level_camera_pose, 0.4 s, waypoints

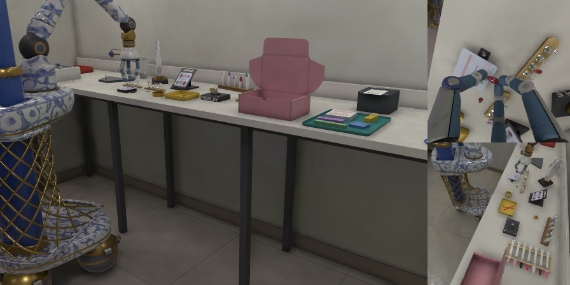R -409 298 1989, -1 100 -2, 60 3 80, 17, tips 0 -32 148, 7 4 147, -8 4 147. Base. Camera 1153, 0 30 95, 100 1 0
R398575747499600498560503580017t500500500i500500500m500500500 B500500500

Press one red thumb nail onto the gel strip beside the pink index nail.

R395577744500600500561500579016i500500499m501500500
